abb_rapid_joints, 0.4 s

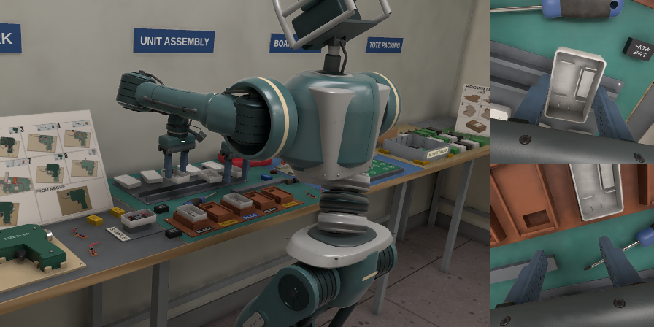R joints 90 28 -106 109 -96 75 -97, 394 -74 82, 0 0 -100, 3 100 0, 61. L joints 93 22 -108 85 -86 73 -114, 501 85 92, 1 -1 -100, -9 100 -1, 49. Torso joints 380. Base. Camera -705 987 618, 67 -67 -30, -68 -73 9
T_ROB_R: MoveAbsJ [89.9,28.1,-105.8,109.2,-95.6,75.0,-96.6], vmax, fine, tool0;
T_ROB_R: g_MoveTo 60.7;
T_ROB_L: MoveAbsJ [93.2,22.3,-108.2,84.9,-85.6,72.8,-113.6], vmax, fine, tool0;
T_ROB_L: g_MoveTo 48.7;
Set_torso [379.6];
Set_base [0.0,0.0,0.0];

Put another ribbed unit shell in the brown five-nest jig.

T_ROB_R: MoveAbsJ [89.5,28.0,-104.6,94.1,-91.5,75.0,-110.3], vmax, fine, tool0;
T_ROB_L: MoveAbsJ [96.5,27.9,-111.6,106.3,-89.8,70.3,-100.0], vmax, fine, tool0;
T_ROB_L: g_MoveTo 43.3;
Set_torso [378.5];
